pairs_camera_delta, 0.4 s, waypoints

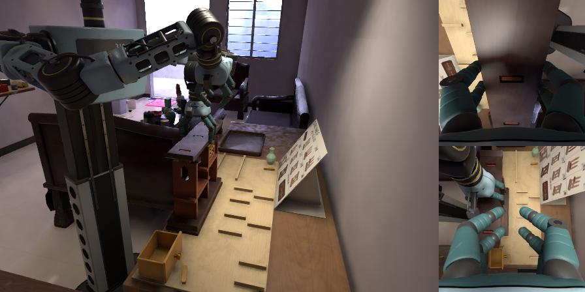R -9 -135 760, 10 53 84, 97 12 -19, 22, tips 19 -19 131, 19 19 131, -19 19 131, -19 -19 131. L -75 -33 938, -2 92 39, -97 -12 22, 83, tips 19 50 132, 19 -50 132, -19 -50 132, -19 50 132. Base. Camera 628, 3 -92 -39

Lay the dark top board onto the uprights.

R: position x=+0 y=+0 z=+0 grip=-1 thumb thumb_x=+0 thumb_y=+0 thumb_z=+0 index index_x=+0 index_y=+0 index_z=+0 middle middle_x=+0 middle_y=+0 middle_z=+0 ring ring_x=+0 ring_y=+0 ring_z=+0 | L: position x=-1 y=+10 z=+4 grip=-15 thumb thumb_x=+0 thumb_y=-28 thumb_z=-2 index index_x=+0 index_y=+45 index_z=-7 middle middle_x=+0 middle_y=+45 middle_z=-7 ring ring_x=+0 ring_y=-43 ring_z=-6 | base forward=+0 left=+0 turn_left=+0.0
